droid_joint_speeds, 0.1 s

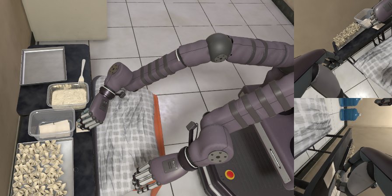R joints -5 74 -30 61 -80 -46 -8, 898 -150 529, 79 1 -62, -1 100 0, 0, tips 15 31 139, 15 52 140, 7 34 77, -9 32 68, -22 32 61. L joints -47 44 -42 106 -6 7 21, 659 127 621, 0 0 -100, -100 0 0, 114, tips 15 24 137, 21 -109 141, 4 -109 141, -13 -110 136, -28 -111 118. Torso joints 205. Camera 834 358 1360, -21 -57 -79, -97 19 12

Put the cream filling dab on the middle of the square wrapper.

[0.03, 0.08, 0.03, -0.05, 0.07, 0.05, -0.07, 1.00, 0.000, 0.000, 0.000, 0.000, 0.000, 0.000, 0.000, 0.000, 0.000, 0.000, 0.000, 0.000, 0.000, 0.000, 0.000, 0.00, 0.00, 0.00, 0.00, 0.00, 0.00, 0.00, 0.00, 0.000, 0.000, 0.000, 0.000, 0.000, 0.000, 0.000, 0.000, 0.000, 0.000, 0.000, 0.000, 0.000, 0.000, 0.000, 0.000]
